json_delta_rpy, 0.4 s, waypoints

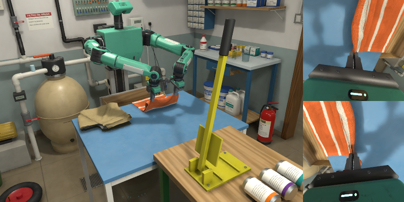R 638 -35 927, -28 0 -96, 96 -1 -28, 4. L 639 152 926, -27 1 -96, -96 0 27, 4. Base. Camera 1970 -732 1586, -81 42 -41, 48 88 -5

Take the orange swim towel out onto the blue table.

{"right": {"position": {"x": 46.2, "y": -1.1, "z": -52.9}, "rotation": {"roll": 0.0, "pitch": 3.9, "yaw": 0.0}, "grip": 0.01}, "left": {"position": {"x": 45.9, "y": 0.5, "z": -51.2}, "rotation": {"roll": 0.1, "pitch": 4.1, "yaw": 0.0}, "grip": 0.02}, "base": {"forward": -0.2, "left": 0.0, "turn_left": 0.0}}
